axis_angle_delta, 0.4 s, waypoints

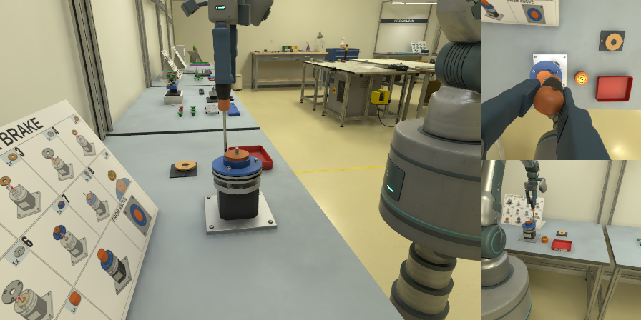R 583 198 299, 0 1 -100, 5 -100 -1, 32. Base. Camera 437 813 376, 18 -91 -38, -98 -19 0

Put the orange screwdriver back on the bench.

position: 0.2 -1.5 3.2; rotation: 0.44 0.03 -0.90 8.9; gripper: 2.3
base: 0.0 0.0 0.0
